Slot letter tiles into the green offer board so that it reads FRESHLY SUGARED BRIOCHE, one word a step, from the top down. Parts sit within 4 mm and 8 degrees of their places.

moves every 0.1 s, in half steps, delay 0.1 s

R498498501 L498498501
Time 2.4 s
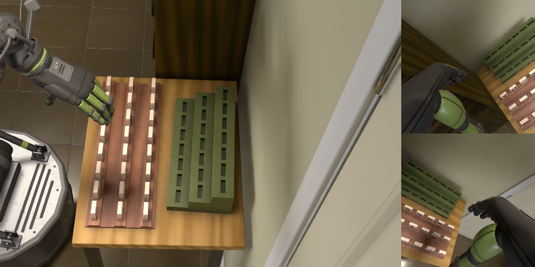C556 R452718411499600500599501486096t515488623i521606624m504606625r487607622l472604602e396695349 L464718494500600500401500514096t515512623i521394624m504394625r487393622l472396602e423698567

Lm500502500
Li498500500m500519499r500511501l500502501
Li496500500m500544485r500542494l502524507
Li495500500m501554462r502563467l506554496
Lm502539457r503549448l507560468
Li498500500m502516470l505537455
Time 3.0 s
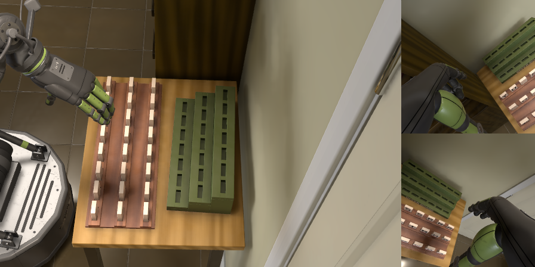C556 R452718411499600500599501486096t515488623i521606624m504606625r487607622l472604602e396695349 L464718494500600500401500514073t515512623i516396624m505453590r489458589l477452596e423698567

Lm501504488l501510466
Lm500501494l500500486
Lm500500496r500500498l500498495
Lm500500497r500499496l500499497 B501497500
B505488500
